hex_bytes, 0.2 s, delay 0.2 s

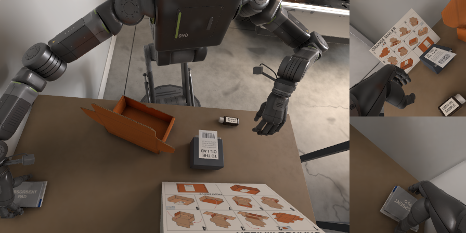R -445 745 25, 0 100 1, 1 1 -100, 96, tips 15 -12 123, 21 104 125, 4 106 125, -13 107 122, -27 101 104. L 373 617 266, -3 99 -10, 25 10 96, 32, tips 15 -23 124, 21 -70 126, 4 -71 125, -12 -71 122, -27 -74 110. Base. Camera 1570, 9 90 42, 99 -10 0

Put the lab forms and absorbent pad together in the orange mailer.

8007FE807800800800000800800800800800800800800800800800800800800800800800800800800800A9C800800800800800800800800800800800800800800800800800800
